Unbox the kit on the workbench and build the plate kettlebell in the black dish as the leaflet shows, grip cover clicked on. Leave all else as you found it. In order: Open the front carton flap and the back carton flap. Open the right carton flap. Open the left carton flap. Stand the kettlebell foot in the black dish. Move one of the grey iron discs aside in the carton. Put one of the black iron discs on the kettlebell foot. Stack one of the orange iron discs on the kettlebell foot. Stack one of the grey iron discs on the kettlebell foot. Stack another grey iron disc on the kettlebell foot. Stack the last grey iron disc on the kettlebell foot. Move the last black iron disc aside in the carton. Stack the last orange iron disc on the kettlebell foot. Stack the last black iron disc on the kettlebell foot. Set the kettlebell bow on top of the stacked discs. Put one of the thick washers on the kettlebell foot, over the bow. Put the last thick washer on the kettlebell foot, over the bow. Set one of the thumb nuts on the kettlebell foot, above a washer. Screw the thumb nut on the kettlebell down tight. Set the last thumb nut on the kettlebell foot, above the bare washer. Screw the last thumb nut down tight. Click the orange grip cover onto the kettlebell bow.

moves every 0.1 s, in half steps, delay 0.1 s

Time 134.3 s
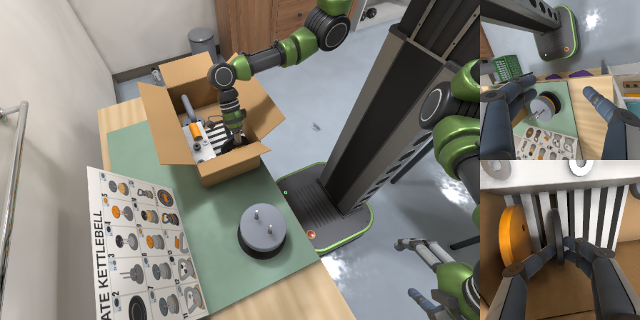C557 R487663382497599510460490591009t500486646i512512647m488512647e560592427 L578628268497590543506543410070t500544645i512457647m488457647e608591338

Rt500531480i500475486m500475487
Rt500530481
R502482500t500529482i500475486
R502456500i500475487m500475487
R500432504
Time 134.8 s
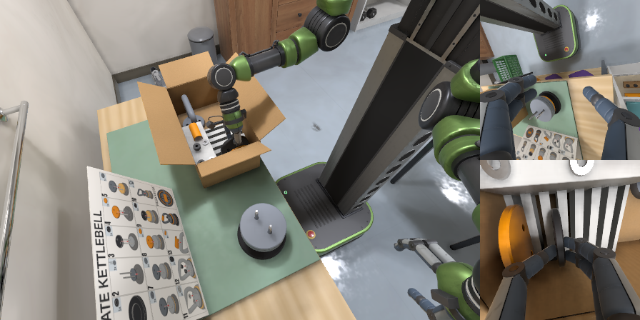C557 R487663382497599510460490591005t500489644i512511646m488511646e560592427 L578628268497590543506543410070t500544645i512457647m488457647e608591338

R495418512500502502500
R487424533500504502500
R476448562500508500500
R463472587500510500500
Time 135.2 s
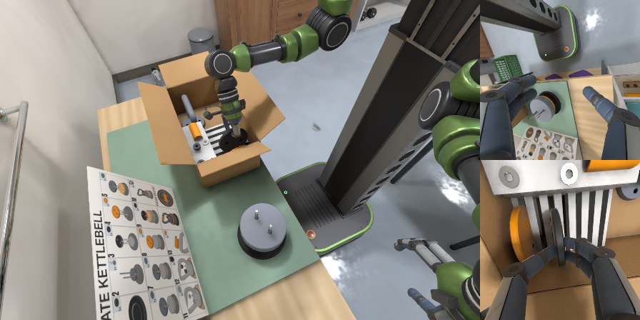C557 R486652384496599510461490591005t500489644i512511646m488511646e561592428 L578628268497590543506543410070t500544645i512457647m488457647e608591339

R458488600500512500500
R454494604500514502500
R456494604502514502500
R456494604502514502500
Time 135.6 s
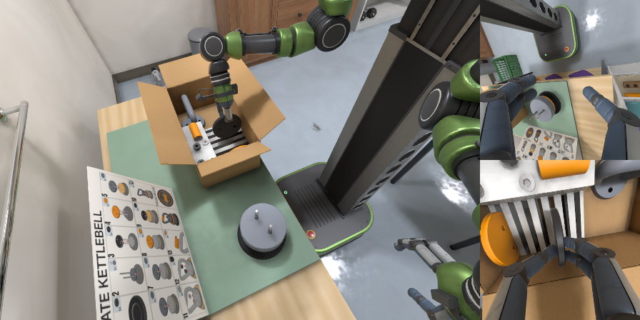C557 R479649398497600509466490594005t500489644i512512647m488512646e560592427 L577628268497590543506543410070t500544645i512457647m488457647e608591338

R456494604502514500500
R461506595502512500500
R466524577502510500500
R479546552t500528483i500474486
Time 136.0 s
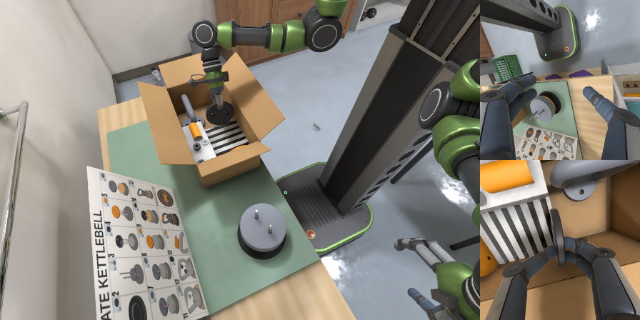C557 R472650415497600510474490596005t500489644i512512647m488512646e555592427 L578628268497590543506543410070t500544645i512457647m488457647e608591339

R491560527
R499560510
R504546502500500502500
R502526500
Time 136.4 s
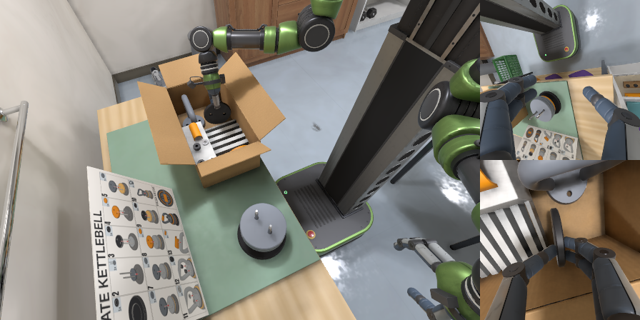C557 R469659422498599510476490597005t500489644i512511647m488512646e552592427 L577628268497590543506543410070t500544645i512457647m488457647e608591339

hold
hold
hold
R502498500t500521489i500480490m500480490
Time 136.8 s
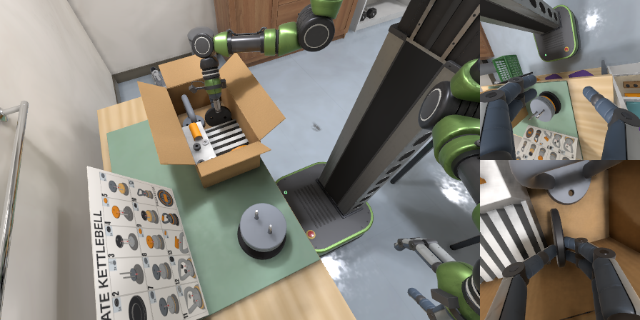C557 R469663422497599510476490597005t500489644i512511647m488512646e551592427 L578628268497590543506543410070t500544645i512457647m488457647e608591339

R502492500498500500500t500508497i500493497m500493497
R502468500492498497500t500499500i500501500m500501500
R502440500486496495500t500498500i500502500m500502500
R502410498478494494500t500498500i500503500m500503500
R509404487473492491500t500497500i500505500m500505500
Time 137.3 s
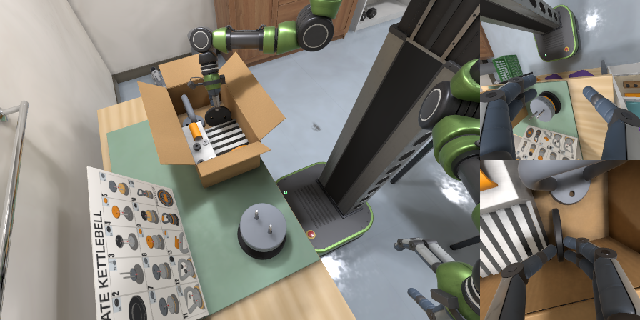C557 R469657422498600505475494597009t500487645i512513647m488513646e551592428 L578628268497590543506543410070t500544645i512457647m488457647e608591339

R520424456469490489500t500487500i500513500m500513500
R532454421467490487500t500479501i500520500m500520500
R543480392465488487500t500480501i500518500m500518500
R548494380465488487500m500512500
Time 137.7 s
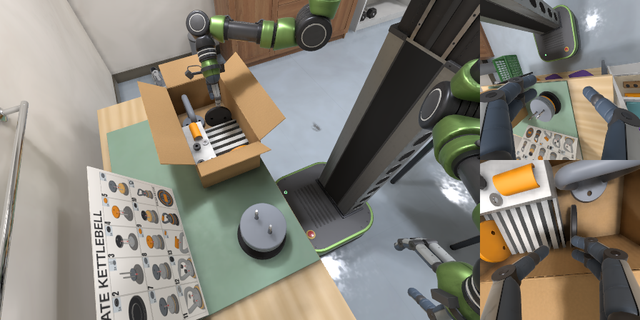C557 R472646413504599488470512595041t500471645i512529647m488528647e550592428 L578628268497590543506543410070t500544645i512457647m488457647e608591339

R550498376465490489500
R550500376465490489500
R550502376465490489500
R550506380467490489500i500501500
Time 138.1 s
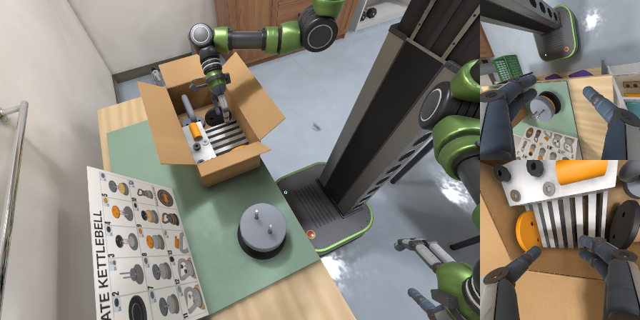C557 R480645393512595471466532589057t500462646i512536647m488536647e553592427 L578628268497590543506543410070t500544645i512457647m488457647e608591338

R545518394475494491500
R536528415484496494500
R525526446
R515516473496500500500
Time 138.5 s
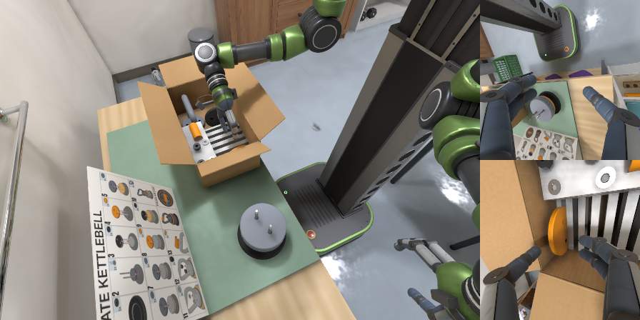C557 R487648376518590460464544582057t500462646i512537647m488537647e554592426 L578628268497590543506543410070t500544645i512457647m488457647e608591338

R507506493
hold
hold
hold
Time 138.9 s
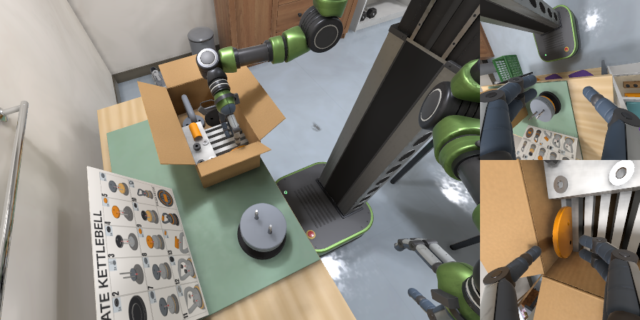C557 R488649374518589458465545582057t500462646i512537647m488537647e555592426 L578628268497590543506543410070t500544645i512457647m488457647e608591338

Ri500484500m500484500
Ri500480497m500480497
Ri500478494m500478494
Ri500478492m500478492
Ri500480492m500480492
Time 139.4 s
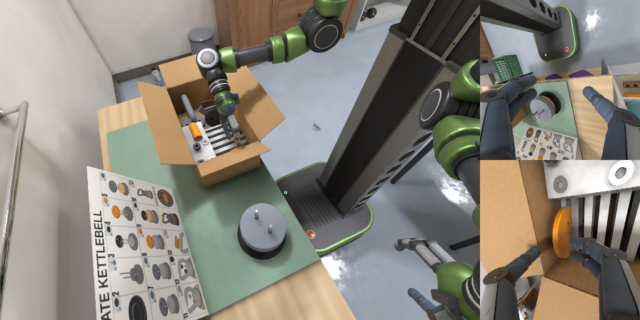C557 R488650374518589458465545582039t500462646i512518644m488518644e555592426 L578628268497590543506543410070t500544645i512457647m488457647e608591338

Ri500483493m500483493
Ri500486494m500486494
Ri500491496m500491496
hold
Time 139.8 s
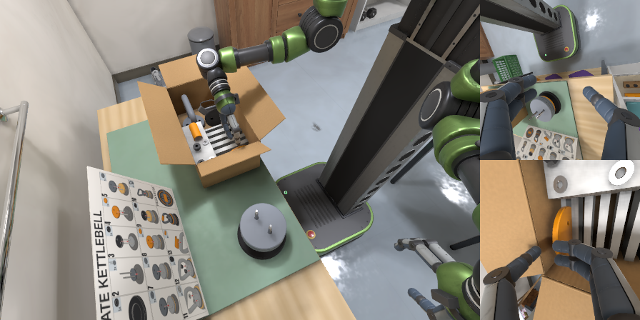C557 R488650374518589458465545582017t500462646i512497636m488497635e555592426 L578628268497590543506543410070t500544645i512457647m488457647e608591338

hold
Ri500499499
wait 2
R506518503498500500500
R512536503
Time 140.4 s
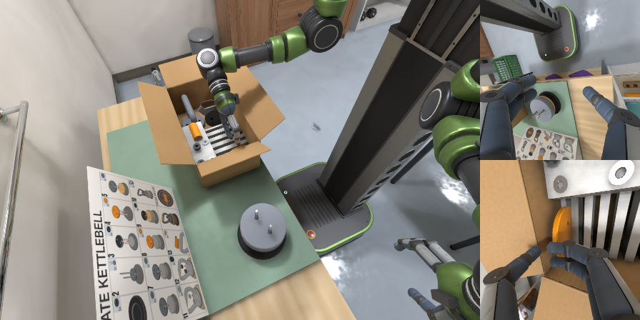C557 R488650374518589458465545582012t500462646i512492633m488492633e555592426 L578628268497590543506543410070t500544645i512457647m488457647e608591338

R512546503
R510544501
R504538500
R502532498
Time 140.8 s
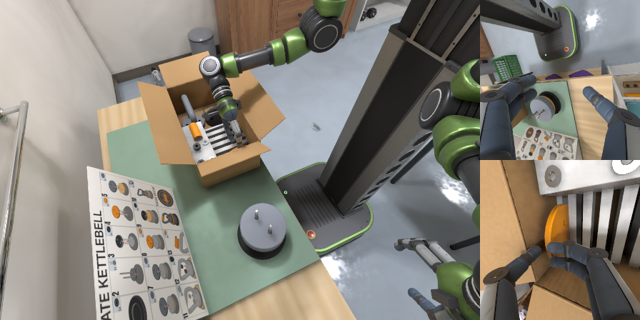C557 R489657374518589458465546581012t500462646i512492633m488492633e555592426 L578628268497590543506543410070t500544645i512457647m488457647e608591338

R502528498
R502524500
R502524500500500500500
R504524500
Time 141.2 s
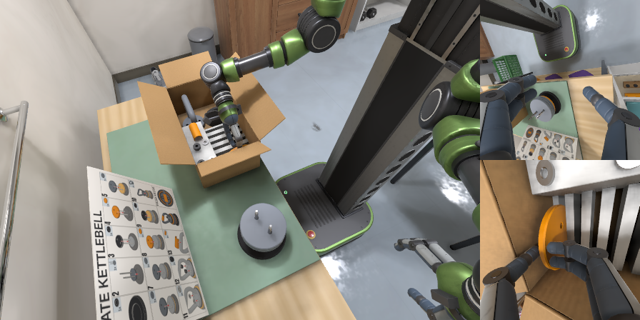C557 R489661374518589457465546581013t500462646i512492633m488492633e553592426 L578628268497590543506543410070t500544645i512457647m488457647e608591338

R504518500
R504512500
hold
hold
